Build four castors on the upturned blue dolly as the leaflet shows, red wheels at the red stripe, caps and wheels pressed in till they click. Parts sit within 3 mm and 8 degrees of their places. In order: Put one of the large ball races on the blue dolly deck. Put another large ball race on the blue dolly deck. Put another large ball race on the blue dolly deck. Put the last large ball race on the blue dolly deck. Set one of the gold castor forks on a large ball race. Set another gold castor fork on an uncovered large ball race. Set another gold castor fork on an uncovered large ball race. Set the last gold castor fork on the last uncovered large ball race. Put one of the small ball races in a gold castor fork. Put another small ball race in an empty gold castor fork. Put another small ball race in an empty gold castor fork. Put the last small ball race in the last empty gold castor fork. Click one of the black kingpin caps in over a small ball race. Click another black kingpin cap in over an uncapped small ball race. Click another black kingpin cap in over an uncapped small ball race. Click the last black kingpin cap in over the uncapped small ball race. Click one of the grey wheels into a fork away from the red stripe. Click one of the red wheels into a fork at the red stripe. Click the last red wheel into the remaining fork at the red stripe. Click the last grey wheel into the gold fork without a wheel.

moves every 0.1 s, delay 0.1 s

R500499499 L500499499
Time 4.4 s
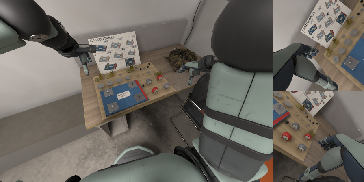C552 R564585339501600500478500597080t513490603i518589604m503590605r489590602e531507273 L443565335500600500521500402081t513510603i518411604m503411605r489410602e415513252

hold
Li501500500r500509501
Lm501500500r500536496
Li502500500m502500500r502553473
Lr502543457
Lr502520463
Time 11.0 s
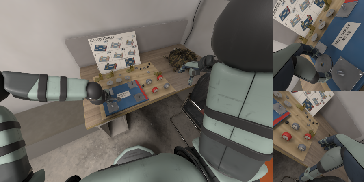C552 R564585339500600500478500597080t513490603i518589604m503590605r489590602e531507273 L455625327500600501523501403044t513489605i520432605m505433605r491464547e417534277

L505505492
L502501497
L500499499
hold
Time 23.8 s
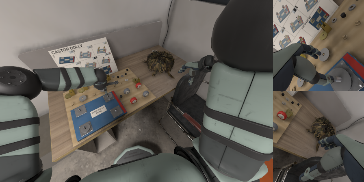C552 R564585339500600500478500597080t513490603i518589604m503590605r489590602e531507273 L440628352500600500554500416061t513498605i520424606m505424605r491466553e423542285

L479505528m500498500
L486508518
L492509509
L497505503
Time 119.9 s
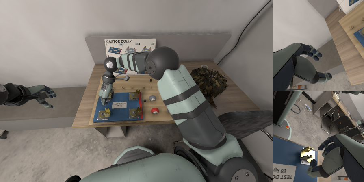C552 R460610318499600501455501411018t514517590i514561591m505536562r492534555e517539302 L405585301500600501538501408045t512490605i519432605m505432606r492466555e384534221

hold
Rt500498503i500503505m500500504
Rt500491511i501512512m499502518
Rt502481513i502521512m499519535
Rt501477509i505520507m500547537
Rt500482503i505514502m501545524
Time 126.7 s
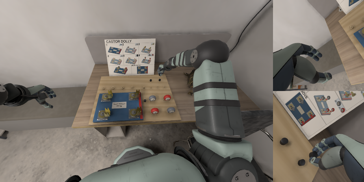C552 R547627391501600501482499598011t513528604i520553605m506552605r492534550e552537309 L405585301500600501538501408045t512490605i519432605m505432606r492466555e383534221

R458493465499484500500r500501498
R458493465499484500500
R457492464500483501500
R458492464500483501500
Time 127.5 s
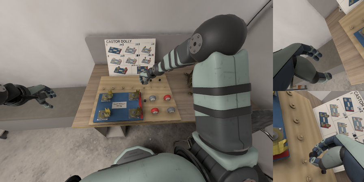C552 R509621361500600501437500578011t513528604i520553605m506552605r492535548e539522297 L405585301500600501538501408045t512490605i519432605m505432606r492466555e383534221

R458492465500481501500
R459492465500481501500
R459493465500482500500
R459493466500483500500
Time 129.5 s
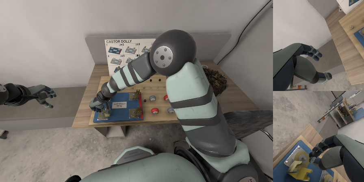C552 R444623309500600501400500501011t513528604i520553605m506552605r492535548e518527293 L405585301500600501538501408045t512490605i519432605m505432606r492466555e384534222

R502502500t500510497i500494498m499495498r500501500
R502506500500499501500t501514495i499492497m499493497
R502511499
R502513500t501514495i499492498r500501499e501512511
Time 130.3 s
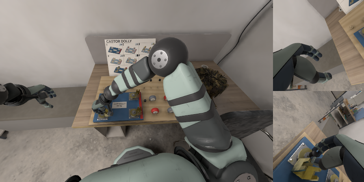C552 R444631310499600501400499500008t512530603i521552605m505550604r492537547e517533298 L405585301500600501538501408045t512490605i519432605m505432606r492466555e384533221

R501507499t503515495i498490497
R500506499t504517494i498489496m500494498
R501506499t504520493i498489496m500494498
Rt505521492i497489496m500494498
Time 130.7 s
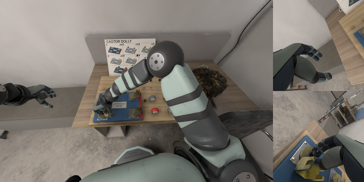C552 R444633310499600501400499500007t511529603i521551605m505548604r492537547e517534299 L405585301500600501538501408045t512490605i519432605m505432606r492466555e383534222

R501502499t505521491
R501497498m500495498
R501495498
Ri498487495
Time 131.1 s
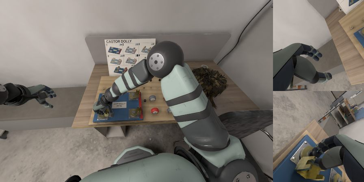C552 R445633310499600501400499500007t511530604i520552605m504548604r492537547e517534299 L405585301500600501538501408045t512490605i519432605m505432606r492466555e383534222

R500496498
hold
hold
R501499499
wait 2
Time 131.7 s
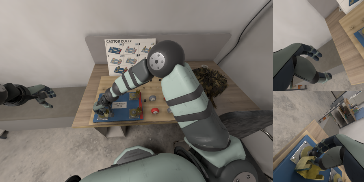C552 R445633310499600501400499500007t511530604i520552605m504548604r492537547e517534299 L405585301500600501538501408045t512490605i519432605m505432606r492466555e384534221

hold
R501499499
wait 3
R501497499t504515494i498491496m500496498
R500496499t501504499i499497500m500499500
Rt500499500i500500501m500501500
Ri500501500
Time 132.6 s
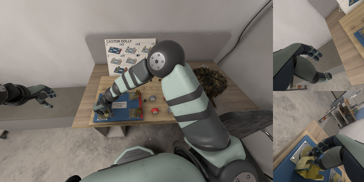C552 R445632310499600500400499500009t511528604i520552605m504548605r492537547e517534298 L405585301500600501538501408045t512490605i519432605m505432606r492466555e384533221

Rt500500499
R501496499i500501499m500501499
R501488499t500498500i500503500m500503500
R502479499t501495500i500505500m500507500r500499503
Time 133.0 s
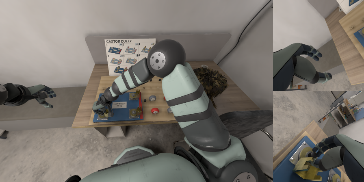C552 R444631310499600501400499500013t511526604i520554605m504550604r492537547e517533298 L405585301500600501538501408045t512490605i519432605m505432606r492466555e384533221

R507467502500503500500i500504500r500499504
R515460505500506500500t501498500i500501500m501503500r500499504
R528463510500512500500t501496500i500503500m501504500r500499504
R540472515500518500500i500502500r500499504
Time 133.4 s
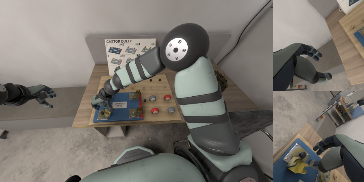C552 R449617311499600501400499506022t512522604i520558605m505556605r492535551e523525294 L405585301500600501538501408045t512490605i519432605m505432606r492466555e384534221

R547484519500522500500r500499504
R550493520500524500500
R551499520500526499500
R551501520500527499500
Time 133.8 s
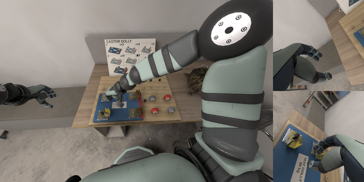C552 R469611320499600501408499539028t513519604i520560605m505559605r492534555e538515289 L405585301500600501538501408045t512490605i519432605m505432606r492466555e383534221

R551502519500527500500
R552502520500528500500
R552503520500528500500
R551506520500527500500
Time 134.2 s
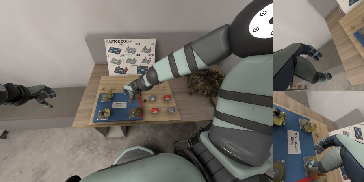C552 R493612330499600501436499576028t513519604i520560605m505559605r492534555e549511285 L405585301500600501538501408045t512490605i519432605m505432606r492466555e383534221

R548513519500525499500
R544522517500524499500
R533531512500521500500
R522536508500517500500e487520526
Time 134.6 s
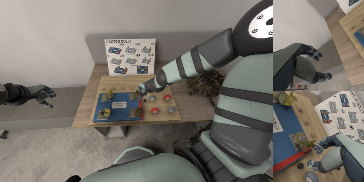C552 R511621337499600500466500594028t513519604i520560605m505559605r492534555e550514290 L405585301500600501538501408045t512490605i519432605m505432606r492466555e383534222

R512531504501511499500e485520523
R505522501501507499500
R502511499
hold
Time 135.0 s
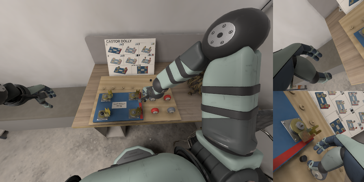C552 R515632338500600501478499598028t513519604i520560605m505559605r492534555e545520296 L405585301500600501538501408045t512490605i519432605m505432606r492466555e383534221

hold
hold
hold
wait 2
R501500500
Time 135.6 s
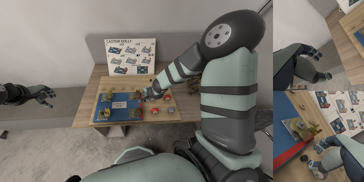C552 R515632338500600501478499597028t513519604i520560605m505559605r492534555e545520297 L405585301500600501538501408045t512490605i519432605m505432606r492466555e383534221

hold
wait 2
R500506499t500502500i500498500m500498500
R500512499500501501500t500503500i500499500m500499500
R500516499t500500501
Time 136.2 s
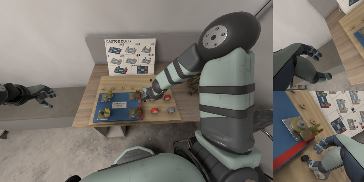C552 R515634338500600501478499598026t513520604i520559605m505559605r492534555e545521297 L405585301500600501538501408045t512490605i519432605m505432606r492466555e383534221

R500516499500500500500t500502500i500497500m500498500
R501515499t500505500i500494500m500494500
R501513499t500505500i500496500m500496501
R501507499i500495500m500496500
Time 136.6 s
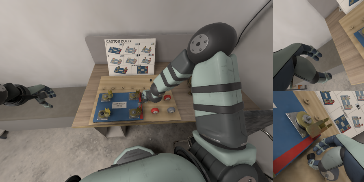C552 R515640338500600501478500598019t513523604i520555605m505555605r492534555e542526302 L405585301500600501538501408045t512490605i519432605m505432606r492466555e383534221

Rt500503500i500495500m500496500
Rt500504500i500495500m500495500
Rt500499500i500495500m500495500
Rt500502499i499499499m500500499
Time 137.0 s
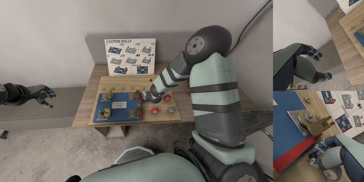C552 R515642338500600501478499598013t513525605i520551606m505551606r492534555e542528303 L405585301500600501538501408045t512490605i519432605m505432606r492466555e383534221

Rt501508498i499498499m500499499r500500499
Rt501513496i499497498m500498498r500500497
R501498499i499495498m500496498
R501490499i499494498m500495498
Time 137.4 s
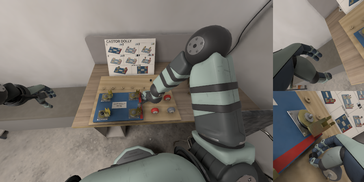C552 R515642338500600501478499598011t513527604i520551605m505551605r492534553e542528303 L405585301500600501538501408045t512490605i519432605m505432606r492466555e383534221

R500480500i499493498r500500498
R499468500r500500498
R497458500500499500500r500500498
R491453500500493500500
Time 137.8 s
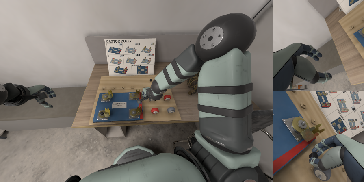C552 R514629338500600501478499597011t513527604i520550605m506550605r492534551e545518294 L405585301500600501538501408045t512490605i519432605m505432606r492466555e383534221

R482454500500486500500r500500498
R471461502500480500500
R461472503500477500500
R454486504500475500500r500501498
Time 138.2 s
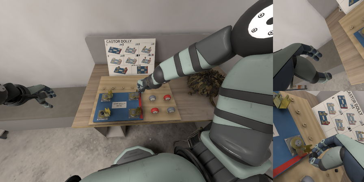C552 R504613339500600501457499590011t513527604i520550605m506550605r492534549e550512287 L405585301500600501538501408045t512490605i519432605m505432606r492466555e383534222

R449498503500473500500
R448505503500471501500
R449507503500471501500
R450507503500471501500
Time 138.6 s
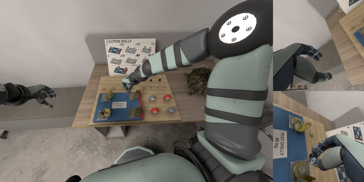C552 R482613341500600501424500565011t513527604i520550605m506550605r492535547e544516292 L405585301500600501538501408045t512490605i519432605m505432606r492466555e383534221

R450507503500472501500
R449507503500473501500
R450508503500475501500
R454510502500479501500
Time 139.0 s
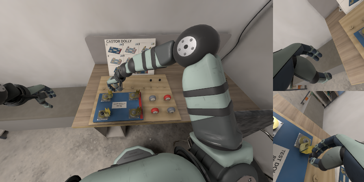C552 R459616342500600500404500529010t513527604i520550605m506550605r492535547e533527300 L405585301500600501538501408045t512490605i519432605m505432606r492466555e383534221

R461511502500483500500
R472511501500488500500
R483510500501493501500
R493506500
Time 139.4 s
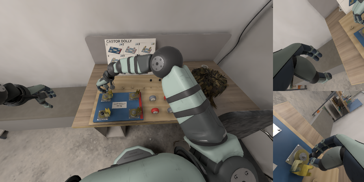C552 R444621343500600500400500506010t513527604i520550605m506550605r492535547e521540304 L405585301500600501538501408045t512490605i519432605m505432606r492466555e384534221

hold
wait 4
R502499499
hold
R502499499
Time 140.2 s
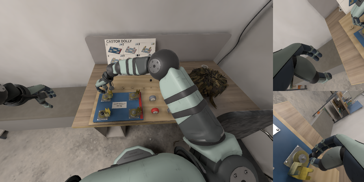C552 R443622344499600501400499505010t513527604i520550605m506550605r492535547e519543305 L405585301500600501538501408045t512490605i519432605m505432606r492466555e384533221

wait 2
R501504499500499500500t502512497i498493498m499494498r500501500
R501510499t503520493i498489496m499491496
R501513499500499500500t503522491i498488495m499490495
R500514499t503522491i498487495
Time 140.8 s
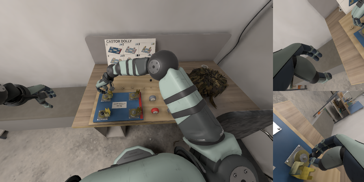C552 R443624344500600501400500504010t513527604i520550605m505550605r492536547e519544305 L405585301500600501538501408045t512490605i519432605m505432606r492466555e384534221

R500514499m500490495
R501513499t502520492
R501511499
R501508499
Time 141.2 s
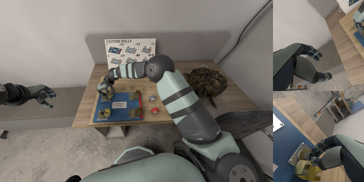C552 R443631343500600501400500504008t514529604i521549605m505550605r492536547e518548307 L405585301500600501538501408045t512490605i519432605m505432606r492466555e384533221

R501507499
R501507499
hold
hold
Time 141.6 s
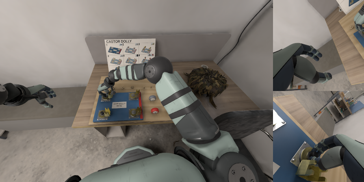C552 R442633344499600501400499504008t514528604i521549605m505549604r492536547e517550308 L405585301500600501538501408045t512490605i519432605m505432606r492466555e383534222

R502501499
R502496499
hold
R501496499t500521492
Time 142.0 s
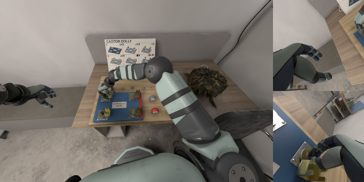C552 R443632343500600501400500504008t514528604i521549605m505549604r492536547e517549307 L405585301500600501538501408045t512490605i519432605m505432606r492466555e384534221

hold
hold
R501499499
hold
hold
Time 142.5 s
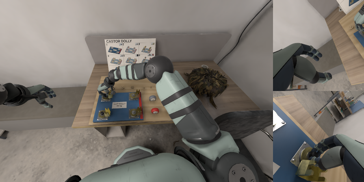C552 R443632343500600501400499504008t514528604i521549605m505549605r492536547e517549307 L405585301500600501538501408045t512490605i519432605m505432606r492466555e384533221

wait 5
Ri497489496m500491496
R501498499t500510497i498495498m500496498
R501497500t500499500i500499500m499500500
Ri500501500m500501500
hold
R502498499t499500500m500501500
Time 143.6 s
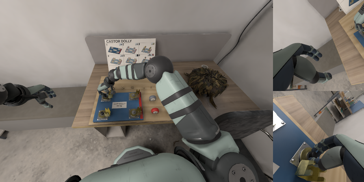C552 R443632343500600501400500504013t514525605i521551605m505551605r492536547e517549307 L405585301500600501538501408045t512490605i519432605m505432606r492466555e384534221

R502497499t500499500i500501500m500502500
R501489499t499495499i500505499m500506499r500500501
R503479500t499496500i500506500m500506500r500499504
R511470504500501500500i499505500m500504500r500498505
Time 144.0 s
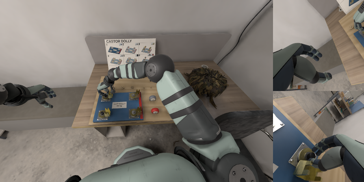C552 R443627344500600501400500504021t514522604i521555605m505556604r492536549e518546306 L405585301500600501538501408045t512490605i519432605m505432606r492466555e384533221

R521468510500503500500r500498506
R534477517500506500500t499498500i499503500m500502500
R544489522499507500500r500500503
R548500524499508500500
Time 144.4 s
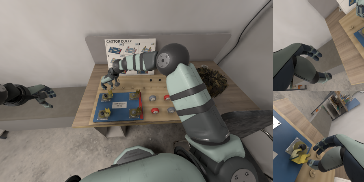C552 R456618351500600501401500511026t513520604i520559605m505559605r492534554e528538306 L405585301500600501538501408045t512490605i519432605m505432606r492466555e384533221

R548505525500509500500t500499500
R547508524500510500500
R547508524500511500500
R548509524500511500500
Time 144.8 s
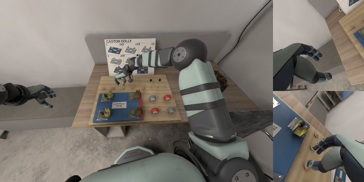C552 R476621361500600500403499526027t513519604i520560605m505559605r492534555e540537309 L405585301500600501538501408045t512490605i519432605m505432606r492466555e383534221

R548509524500511500500
R548509525500511500500
R547508525500511500500
R547508524500511500500
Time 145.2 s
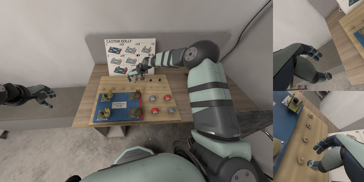C552 R494625371499600500408499540027t513519604i520560605m505559605r492534555e547539310 L405585301500600501538501408045t512490605i519432605m505432606r492466555e383534221

R548508524500511499500
R548508525500510499500
R546508525501509500500
R544508523501508500500
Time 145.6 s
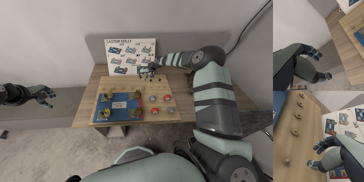C552 R517629383500600500416500555027t513519604i520560605m505559605r492534555e559545313 L405585301500600501538501408045t512490605i519432605m505432606r492466555e383534221

R539507520500506500500
R530505514500504500500
R520503509500503500500
R510501505
